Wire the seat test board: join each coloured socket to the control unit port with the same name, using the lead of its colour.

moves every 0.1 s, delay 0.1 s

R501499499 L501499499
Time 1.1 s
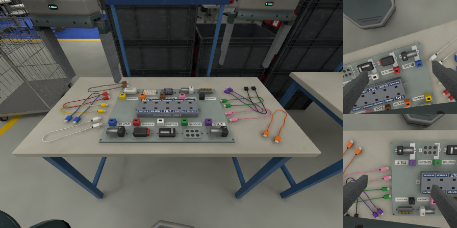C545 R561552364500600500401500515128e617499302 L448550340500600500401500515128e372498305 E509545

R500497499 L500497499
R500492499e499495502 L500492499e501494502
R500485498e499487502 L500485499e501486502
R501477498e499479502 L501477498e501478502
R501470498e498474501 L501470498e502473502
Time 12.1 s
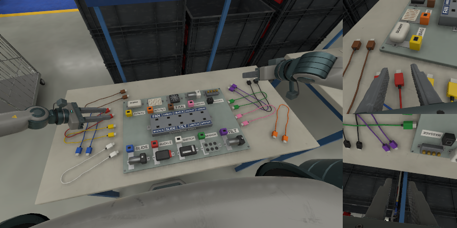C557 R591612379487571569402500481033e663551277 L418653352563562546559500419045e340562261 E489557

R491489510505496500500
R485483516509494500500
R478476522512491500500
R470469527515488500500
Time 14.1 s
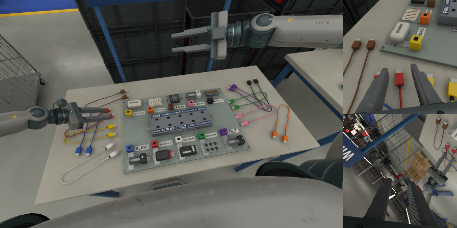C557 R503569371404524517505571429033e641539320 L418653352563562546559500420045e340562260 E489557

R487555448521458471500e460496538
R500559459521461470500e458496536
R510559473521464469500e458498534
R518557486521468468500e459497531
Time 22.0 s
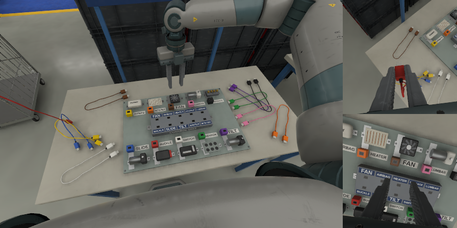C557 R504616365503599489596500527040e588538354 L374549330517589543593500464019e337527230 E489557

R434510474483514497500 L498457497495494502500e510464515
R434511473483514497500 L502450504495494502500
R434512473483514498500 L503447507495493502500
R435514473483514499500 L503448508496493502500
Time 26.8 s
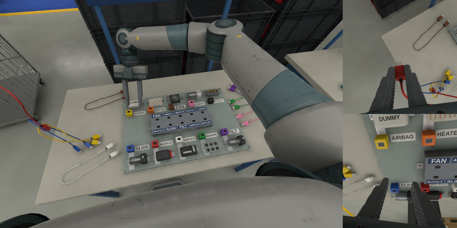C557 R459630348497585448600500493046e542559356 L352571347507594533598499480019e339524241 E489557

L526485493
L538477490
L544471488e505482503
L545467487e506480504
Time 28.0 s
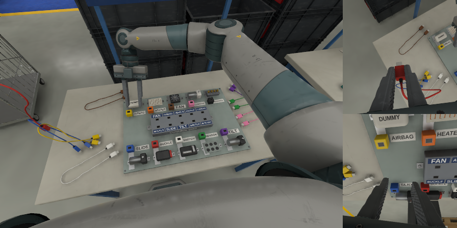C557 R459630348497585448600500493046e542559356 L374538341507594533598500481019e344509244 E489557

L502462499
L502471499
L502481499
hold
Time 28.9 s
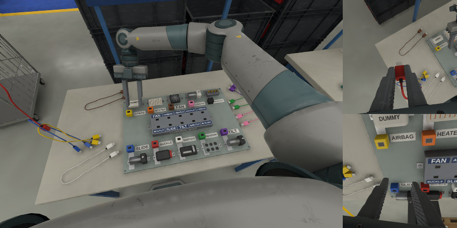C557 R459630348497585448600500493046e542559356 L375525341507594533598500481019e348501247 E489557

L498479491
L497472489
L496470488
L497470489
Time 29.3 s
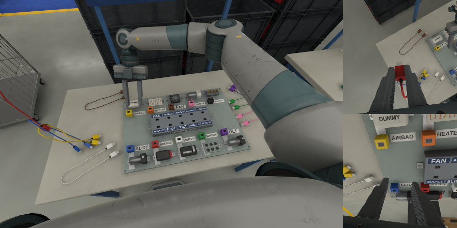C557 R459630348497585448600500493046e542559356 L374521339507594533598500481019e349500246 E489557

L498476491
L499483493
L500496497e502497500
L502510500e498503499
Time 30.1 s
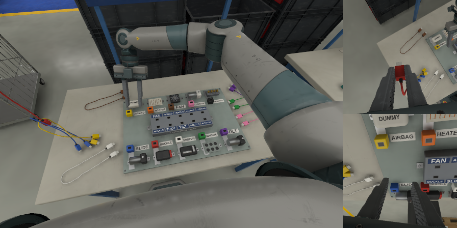C557 R459630348497585448600500493046e541559356 L373519338507594533598500481019e349499245 E489557

L503552508e489524500
L501552507
L496552505
L492552504
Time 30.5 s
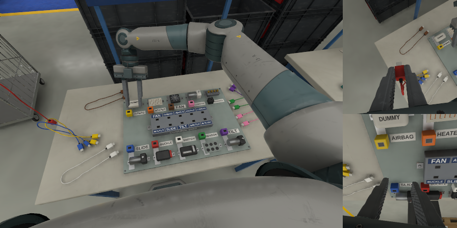C557 R459630348497585448600500493046e542559356 L373536341507594533598500481019e345507245 E489557

L487551503
L482549504
L476546505e492522495
L472542506
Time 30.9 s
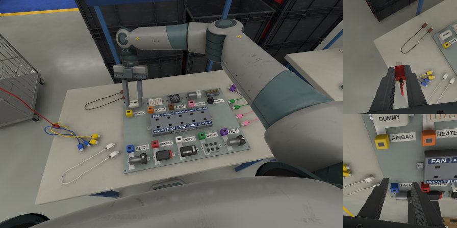C557 R459630348497585448600500493046e542559356 L369552343507594533598500481019e341516243 E489557

L471537506
L472532506
L477526505
L483518503
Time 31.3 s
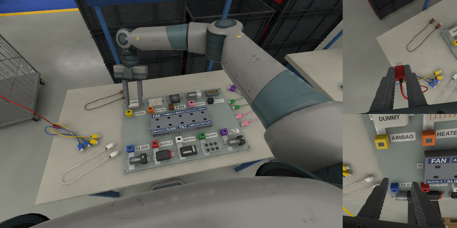C557 R459630348497585448600500493046e542559356 L360565345507594533598499480019e339522241 E489557

L490511501
hold
hold
L501499499
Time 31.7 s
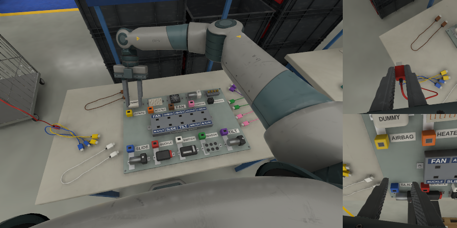C557 R459630348497585448600500493046e542559356 L356570346507594533598500481019e339524241 E489557

hold
hold
hold
hold
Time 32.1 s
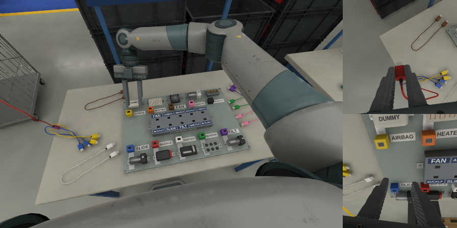C557 R459630348497585448600500493046e542559356 L355571346507594533598500481019e339525241 E489557

L509496505
L517493512
L528489522
L537486530e513476535
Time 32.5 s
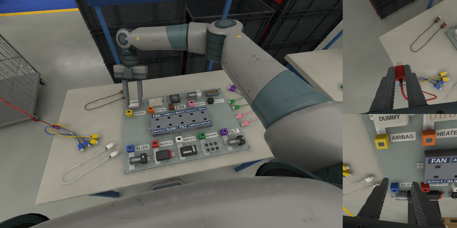C557 R459630348497585448600500493046e542559356 L358570349507594533598500481019e339523243 E489557

L543485535e517472541
L546485537
L547486538
L547487539
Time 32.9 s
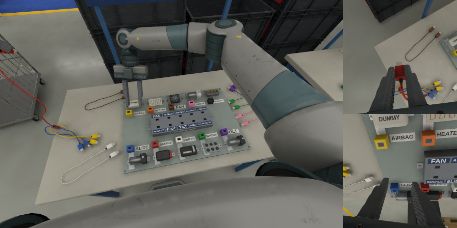C558 R459630348497585448600500493046e542559356 L370566359507594533598500481019e344515254 E489557

L546489540
L546491540e528481547
L543493538e528483544
L539494534
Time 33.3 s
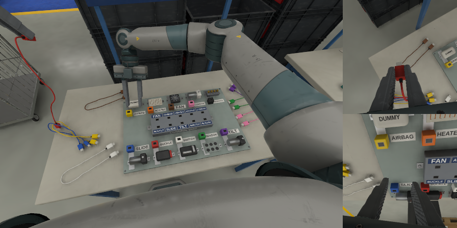C558 R459630347497585448600500493046e542559356 L385563372507594533598500481019e351509268 E489557

L531495527
L522496519
L508496505
L493495491
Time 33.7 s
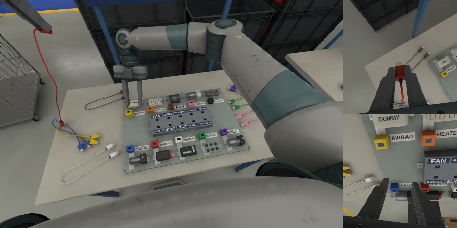C558 R459630347497585448600500493046e541559356 L393562381507594533598500481019e358505278 E489557

L477494475
L466492464
L460491457
L458492455e477511459
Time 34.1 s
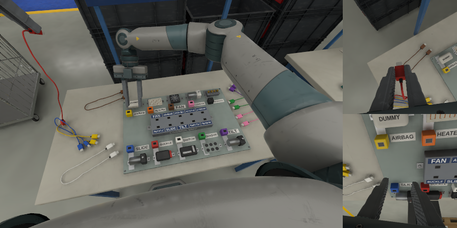C558 R459630347497585448600500493046e541559356 L386560374507594534598500481019e354506272 E489557

L460492458
L464493462
L472494469
L479495477
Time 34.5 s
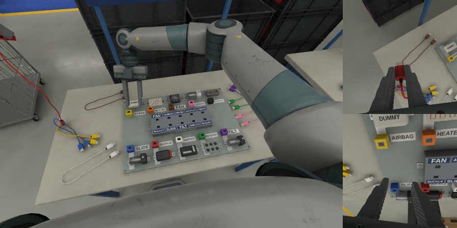C557 R459630348497585448600500493046e542559356 L374558361507594534598500480019e347510259 E489557

L488497485
L494498492
hold
hold
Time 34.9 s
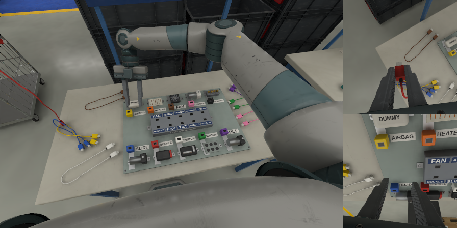C557 R459630348497585448600500493046e542559356 L369557357507594533598500481019e345513254 E489557

hold
hold
L503498507
L504498517
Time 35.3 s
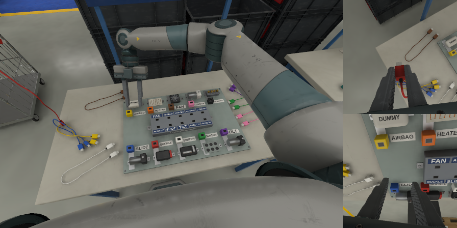C557 R459630348497585448600500493046e542559356 L369557357507594533598500481019e345513253 E489557

L507499531
L509499543
L511499550e523487547
L514499552
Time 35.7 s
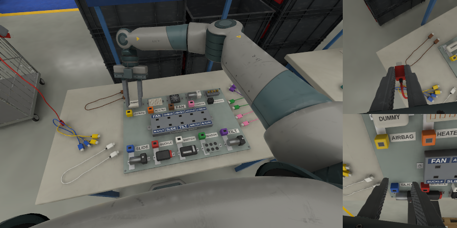C557 R459630348497585448600500493046e542559356 L370557367507594533598499480019e348511261 E489557

L516499552
L518498550
L518498547
L517498542
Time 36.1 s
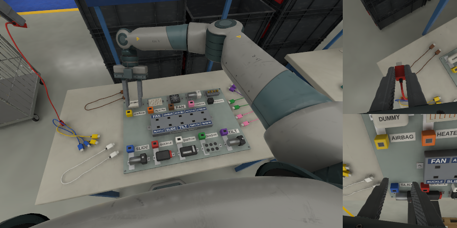C558 R459630347497585448600500493046e542559356 L375557383507594533598499481019e356507276 E489557

R501499499 L514499534
L511498523
L504496505
L497494487
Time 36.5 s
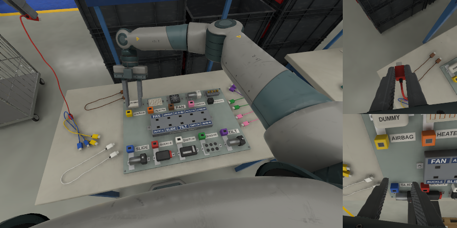C558 R459630347497585448600500493046e541559356 L379557394507594533598500480019e363507286 E489557

L489491467
L484489453e477498462
L483488448
L484489450
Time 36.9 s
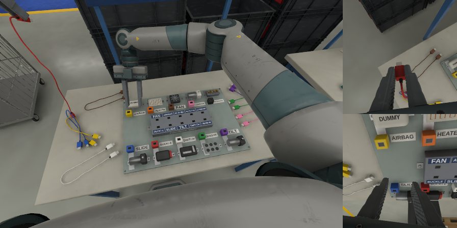C558 R459630347497585448600500493046e541559356 L375555385507594534598500481019e359506280 E489557

L487491459
L491494469
L495496481
hold
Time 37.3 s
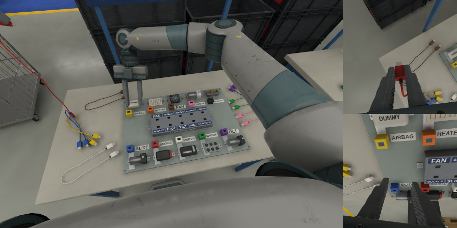C557 R459630348497585448600500493046e542559356 L370553373507594534598500481019e352507268 E489557

hold
hold
L502498498
hold
hold
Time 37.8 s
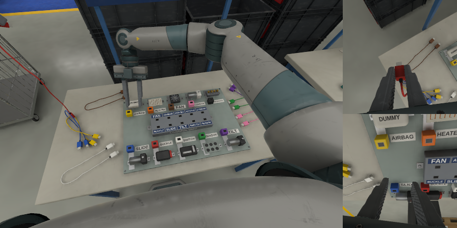C558 R459630347497585448600500493046e542559356 L370552371507594533598500481019e351507266 E489557

hold
L508496499
L516494499
L527490500
L536488501
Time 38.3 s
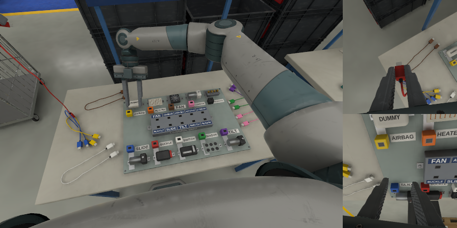C558 R459630347497585448600500493046e542559356 L371552371507594533598500481019e352507266 E489557

L542487504e515485515
L544488508
L544490512
L543492515
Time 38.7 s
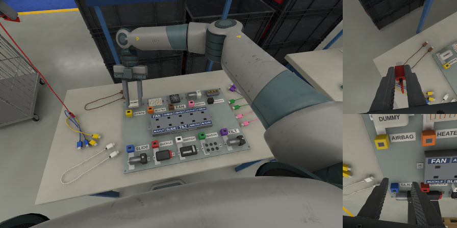C558 R459630347497585448600500493046e542559356 L383548372507594533598500481019e355502269 E489557

L540494517
L536495516
L529496513
L522496509
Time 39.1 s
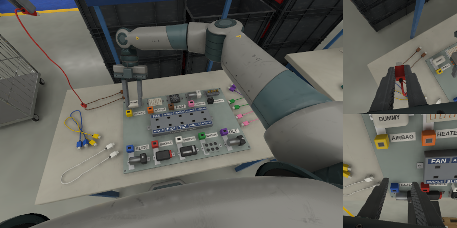C558 R459630347497585448600500493046e541559356 L395546378507594533598500481019e361498276 E489557

L514497505
hold
hold
hold
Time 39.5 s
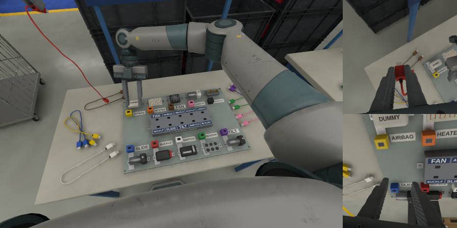C558 R459630347497585448600500493046e541559356 L400546380507594533598500481019e364497280 E489557

hold
hold
hold
hold
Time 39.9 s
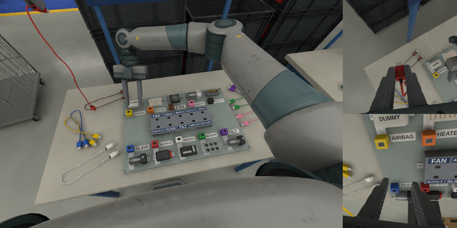C558 R459630347497585448600500493046e541559356 L400546380507594533598500481019e364497280 E489557

hold
hold
hold
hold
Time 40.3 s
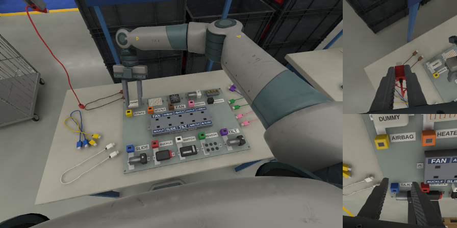C558 R459630347497585448600500493046e541559356 L400546380507594533598500481019e364497280 E489557

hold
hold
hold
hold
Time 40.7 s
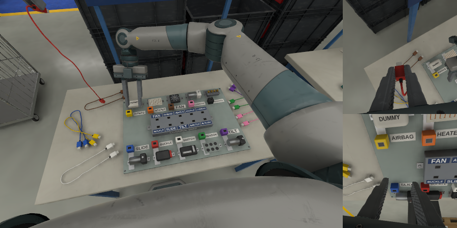C558 R459630347497585448600500493046e541559356 L400546380507594533598500481019e364497280 E489557

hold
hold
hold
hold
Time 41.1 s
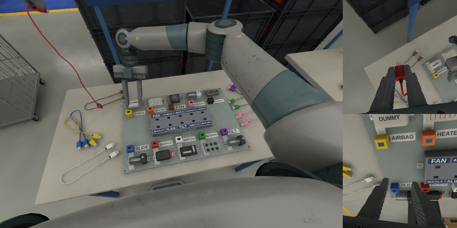C558 R459630347497585448600500493046e541559356 L400546380507594533598500481019e364497280 E489557

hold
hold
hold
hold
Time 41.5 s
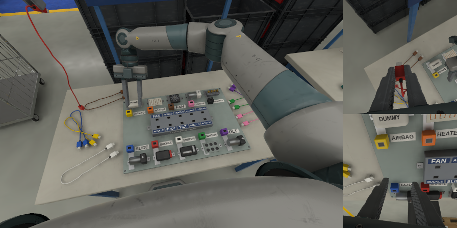C558 R459630347497585448600500493046e541559356 L400546380507594533598500481019e364497280 E489557

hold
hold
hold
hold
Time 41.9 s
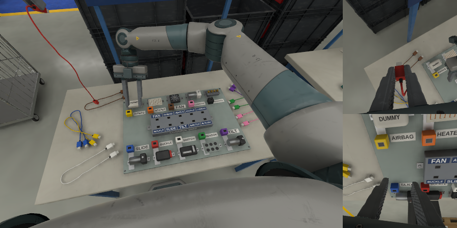C558 R459630347497585448600500493046e541559356 L400546380507594533598500481019e364497280 E489557

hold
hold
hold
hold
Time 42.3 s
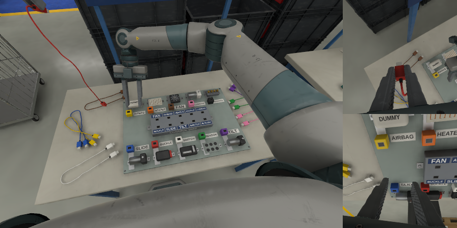C558 R459630347497585448600500493046e541559356 L400546380507594533598500481019e364497280 E489557

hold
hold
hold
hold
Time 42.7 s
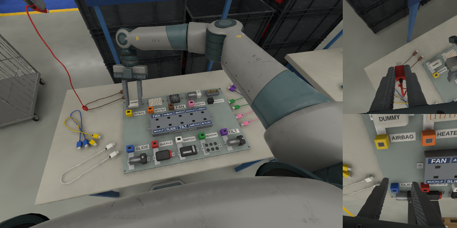C558 R459630347497585448600500493046e541559356 L400546380507594533598500481019e364497280 E489557

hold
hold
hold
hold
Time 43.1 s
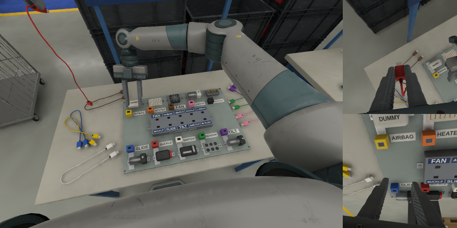C558 R459630347497585448600500493046e541559356 L400546380507594533598500481019e364497280 E489557

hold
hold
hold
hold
